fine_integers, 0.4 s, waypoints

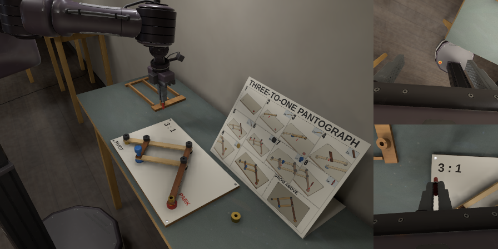R 460 -274 133, 1 0 -100, -21 -98 0, 7. L 429 292 355, 0 0 -100, 0 -100 0, 110. Base. Camera -227 -935 704, 63 50 -60, 61 -79 -1
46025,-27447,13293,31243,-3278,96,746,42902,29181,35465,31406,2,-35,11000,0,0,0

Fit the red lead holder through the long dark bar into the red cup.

35608,-37699,13528,31230,-3283,32,49,42894,29164,35470,31421,2,-31,11000,0,-5,-1
